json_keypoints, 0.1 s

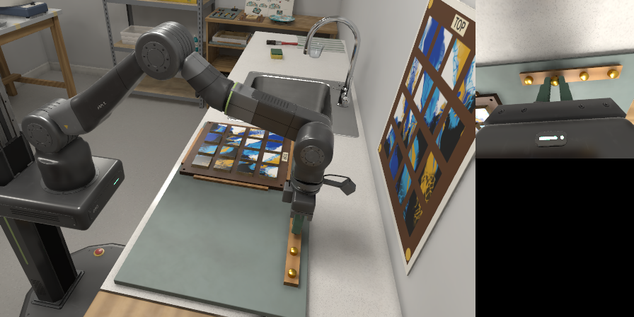R 744 -130 55, -1 0 -100, -3 -100 0, 16. Base. Camera 676 -714 642, -11 81 -58, 98 17 5
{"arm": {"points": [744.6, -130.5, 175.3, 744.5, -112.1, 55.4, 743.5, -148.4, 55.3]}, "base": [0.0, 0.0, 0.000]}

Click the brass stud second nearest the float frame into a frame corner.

{"arm": {"points": [742.6, -102.1, 192.4, 742.3, -88.0, 72.5, 741.5, -115.7, 72.4]}, "base": [-0.1, 0.0, 0.000]}
